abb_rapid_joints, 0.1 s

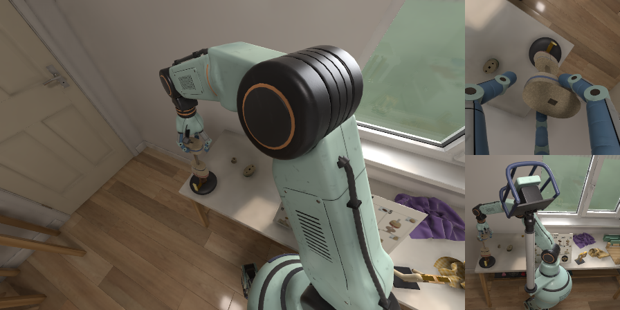R joints -33 29 80 -3 66 -24, 470 304 328, 0 1 -100, 52 85 1, 65, tips 0 -49 147, 32 16 151, -33 17 151. Torso joints 304. Base. Camera 45 203 790, 61 -6 -79, -10 -99 0
MoveAbsJ [-33.1,28.8,80.0,-3.0,66.1,-24.3], vmax, fine, tool0;
g_MoveTo 65.4;
Set_thumb [0.0,-49.0,146.9];
Set_index [31.8,16.2,150.9];
Set_middle [-33.2,17.2,150.7];
Set_torso [304.4];
Set_base [0.0,0.0,0.0];

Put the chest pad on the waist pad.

MoveAbsJ [-33.1,29.1,80.5,-3.0,65.3,-24.3], vmax, fine, tool0;
g_MoveTo 50.4;
Set_thumb [0.0,-48.9,146.9];
Set_index [23.7,14.5,149.5];
Set_middle [-25.2,16.1,149.6];
Set_base [-0.2,0.0,0.0];
